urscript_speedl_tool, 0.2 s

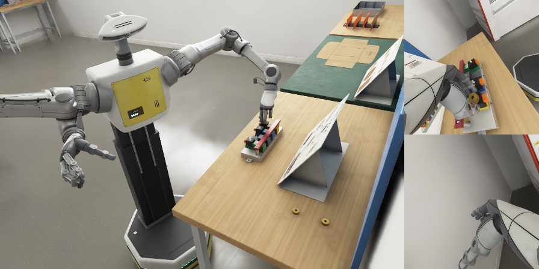R -351 508 620, 84 31 -44, -41 -17 -90, 104, tips 9 -10 133, 25 112 135, 7 113 135, -11 113 131. L 228 842 1283, -1 100 1, 33 -1 94, 27, tips 15 -28 134, 26 -72 136, 7 -72 135, -11 -43 69. Base. Camera 935, -6 57 82, 99 11 0

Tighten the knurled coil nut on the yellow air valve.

speedl(in_tool([0.000, 0.000, 0.000, 0.00, 0.00, 0.00]), a=5) # right
rq_move(0) # right
set_thumb([0.000, 0.000, 0.000]) # right
set_index([0.000, 0.000, 0.000]) # right
set_middle([0.000, 0.000, 0.000]) # right
set_ring([0.000, 0.000, 0.000]) # right
speedl(in_tool([0.001, 0.003, -0.004, -0.01, -0.02, -1.54]), a=5) # left
rq_move(204) # left
set_thumb([0.000, -0.007, 0.000]) # left
set_index([0.000, 0.006, -0.002]) # left
set_middle([0.000, 0.007, 0.000]) # left
set_ring([0.000, 0.000, 0.000]) # left
set_base([0.000, 0.000, 0.00])
